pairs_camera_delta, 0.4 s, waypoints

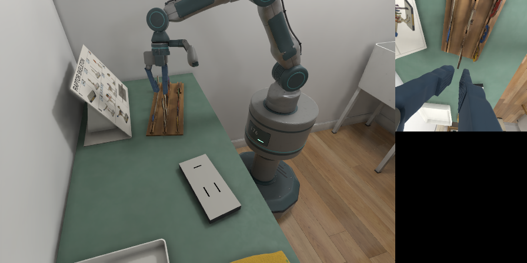R -135 -161 870, 1 92 39, 100 -2 2, 15. Camera 649, 0 -75 -66

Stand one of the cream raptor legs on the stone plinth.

position x=-2 y=+9 z=+0 rotation rx=-0.5 ry=-1.1 rz=-0.1
